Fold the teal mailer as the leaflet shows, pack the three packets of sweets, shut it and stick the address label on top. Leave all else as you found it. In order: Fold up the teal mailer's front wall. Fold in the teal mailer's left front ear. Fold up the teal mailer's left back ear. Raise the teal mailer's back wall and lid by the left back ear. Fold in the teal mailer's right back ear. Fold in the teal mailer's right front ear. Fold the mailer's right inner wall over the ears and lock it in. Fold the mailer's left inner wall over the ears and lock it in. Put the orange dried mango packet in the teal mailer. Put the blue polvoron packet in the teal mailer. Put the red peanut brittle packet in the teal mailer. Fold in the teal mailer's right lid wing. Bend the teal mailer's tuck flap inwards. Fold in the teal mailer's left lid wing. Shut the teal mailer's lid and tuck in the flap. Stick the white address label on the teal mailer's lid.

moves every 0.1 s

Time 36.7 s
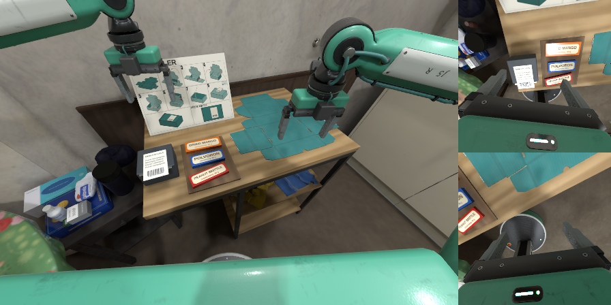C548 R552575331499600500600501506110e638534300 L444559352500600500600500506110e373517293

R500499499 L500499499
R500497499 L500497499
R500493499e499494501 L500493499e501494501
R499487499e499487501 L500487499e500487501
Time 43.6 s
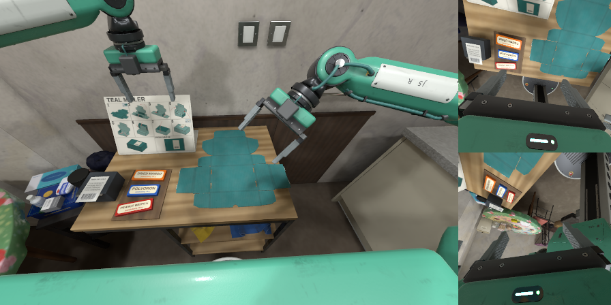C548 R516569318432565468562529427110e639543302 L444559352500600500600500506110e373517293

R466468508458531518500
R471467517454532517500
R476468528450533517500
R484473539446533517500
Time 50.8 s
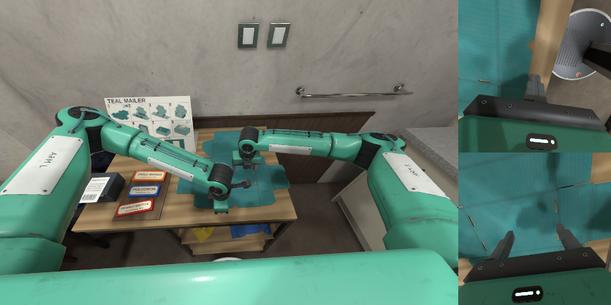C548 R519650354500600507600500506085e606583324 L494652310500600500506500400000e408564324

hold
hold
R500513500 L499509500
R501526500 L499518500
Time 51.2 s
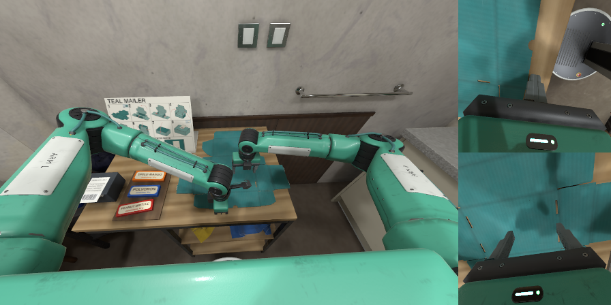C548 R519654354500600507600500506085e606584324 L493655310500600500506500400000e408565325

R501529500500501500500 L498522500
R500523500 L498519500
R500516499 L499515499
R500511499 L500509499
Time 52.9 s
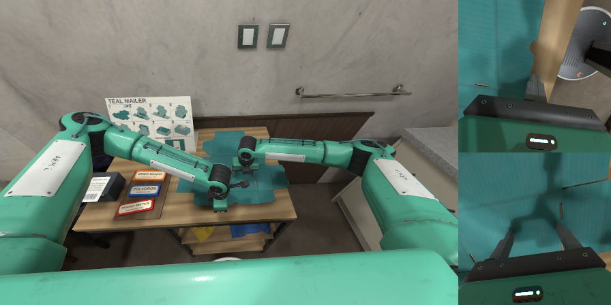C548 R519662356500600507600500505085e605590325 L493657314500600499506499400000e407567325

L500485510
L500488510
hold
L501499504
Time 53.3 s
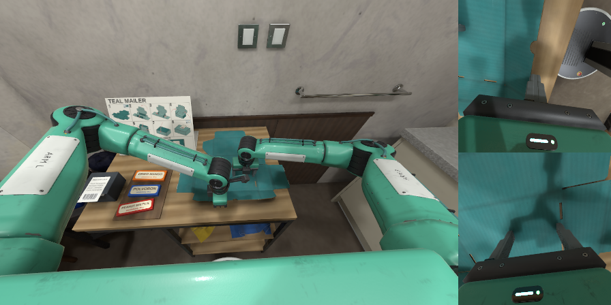C548 R519662356500600507600500505085e605590325 L492652316499600499506499400000e406564325

L501508499
L501514494
L501517492
L501517491
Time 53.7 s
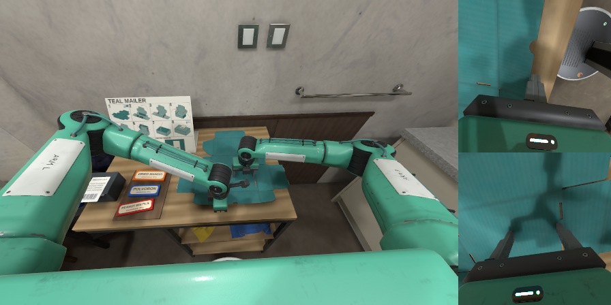C548 R519662356500600507600500505085e605590324 L493658313500600500506500400000e408568325

L501513493
L500508496
L500504500
hold
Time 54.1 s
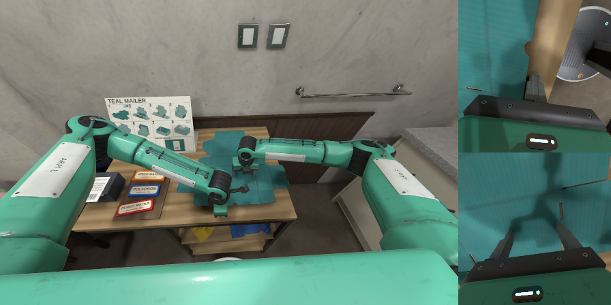C548 R519662356500600507600500505085e605590324 L493662311500600500506500400000e408571325

hold
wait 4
L500500501
hold
hold
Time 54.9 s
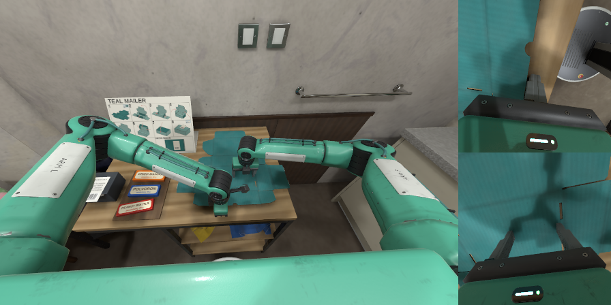C548 R519662356500600507600500505085e605590324 L493662311500600500506500400000e408571325

hold
L498499504
L497497508500501499500
L498490508
L499482508
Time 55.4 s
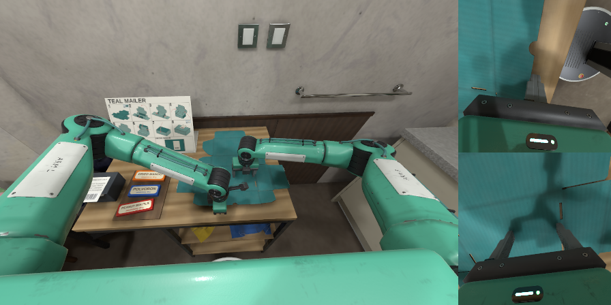C548 R519662356500600507600500505085e605590324 L492660313501600500505500400000e407570325

L499478510503500501500e499480502
Re499503499 L499478512506500500500
L499480515508501495500
L500482519508501489500
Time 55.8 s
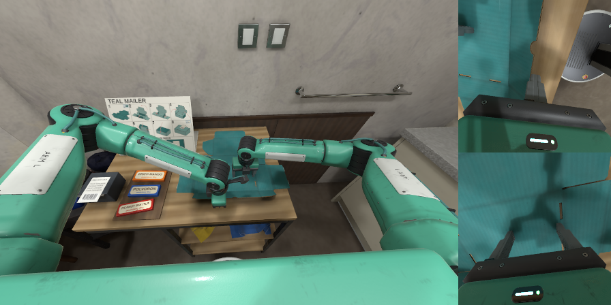C548 R519662356500600507600500505085e604589325 L492651318503600507505507400000e404562324

L500488522508501485500
L500492525508502483500
L498497526508503484500
L496501526508502486500
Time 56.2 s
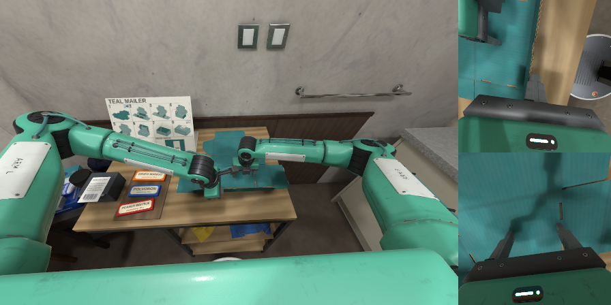C548 R519662356500600507600500505085e605589325 L492647327527595517504516401000e390564318

L496503526507502489500
L497505524506501492500
L498508523505501495500
L498511521504501496500
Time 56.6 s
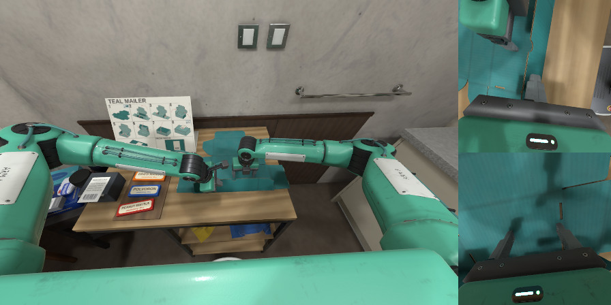C548 R519662356500600507600500505085e605589325 L491649337539589524505524403000e383568313

L498512516503500498500
L498512512503500500500
L499508508
L499505504
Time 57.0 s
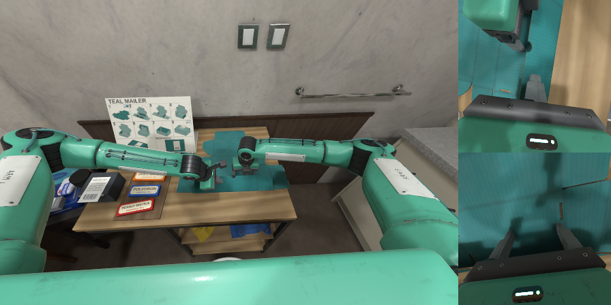C548 R519662356500600507600500505085e605589325 L491652341542587527504528404000e383571313

L499497496499499501500
L499490486499499502500e500492501
L500490477501499502500
L501494471505500501500
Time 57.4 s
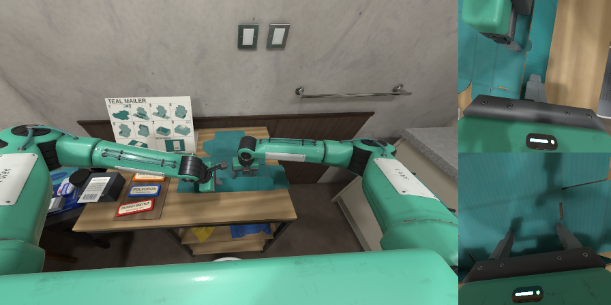C548 R519662356500600507600500505085e605589325 L491649336540588527505528404000e382569312

L501503470511500500500
L497509473513500499500
L478512480509500499500
L457513487e460502467
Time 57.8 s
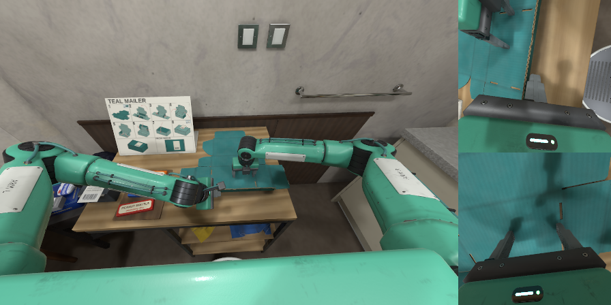C548 R519662356500600507600500505085e604589325 L487652325540582540505542409000e376579306

L447513490e453493459
L449512490e457491458
L469508493
L490503499
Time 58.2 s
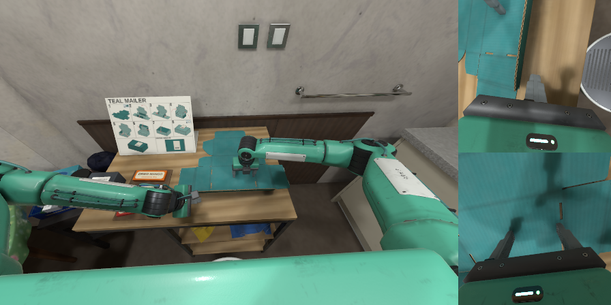C548 R520662356500600507600500505085e605589325 L469656321540582541505543410000e361576291

hold
L501500501
L499499502
L495496512498500500500
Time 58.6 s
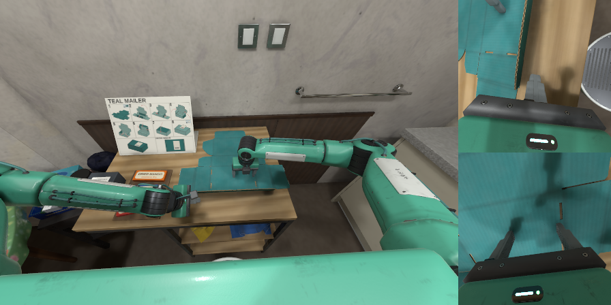C548 R519662356500600507600500505085e605589325 L468656321540582541505542410000e360576290

L493492523497500500500
L496489528495500500500
L501488529494500500500
L510488528493500500500e519473524
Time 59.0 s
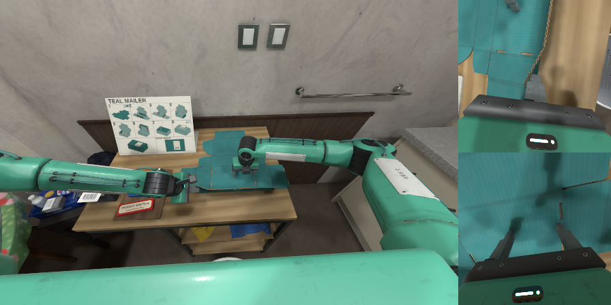C548 R519662356500600507600500505085e605589325 L466652332540585535505536407000e362566294

L518489526491500501500
L526493522490500501500
L531498517489499500500
L531504509488499500500
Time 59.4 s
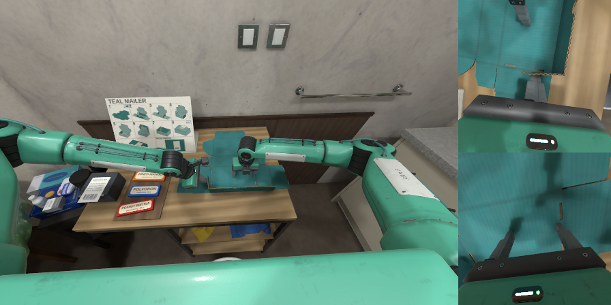C548 R519662356500600507600500505085e605589325 L476650341540589522505522402000e375558308

L529508503488500499500
L527511496489501498500
L524512491492500498500e520509513
L518511488494500498500e515508509
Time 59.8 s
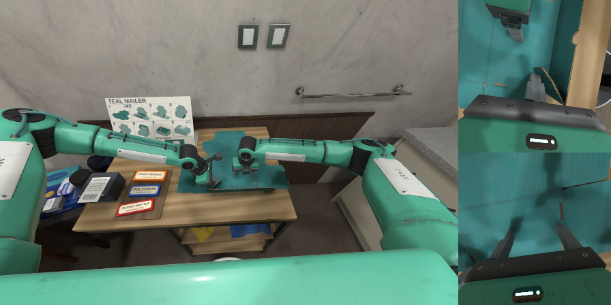C548 R519662356500600507600500505085e605589324 L488654340542591507505506400000e386560315

L513510487495500498500
L507507490497500498500
hold
L493495507503500501500
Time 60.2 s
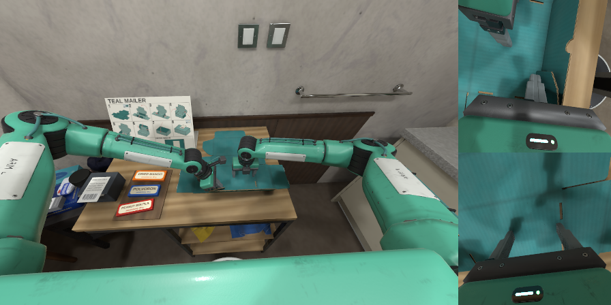C548 R519662356500600507600500505085e605589324 L492656336544590503505501400000e388562317

L483487516507500503500
L473483515510500503500
L466485508512500502500
L462490498514500501500
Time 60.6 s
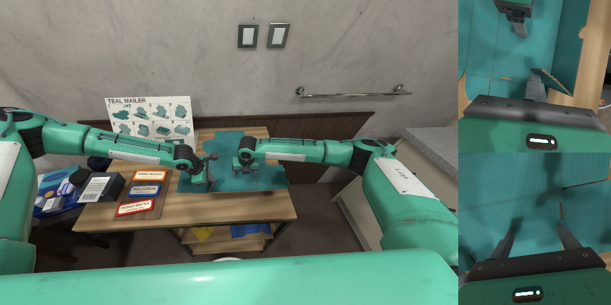C548 R519662356500600507600500505085e605589324 L481650342541590516505515401000e379557311

L464496494512500503500e469497476
L469503512500498512500
L474508535488497521500
L478509547483497524500
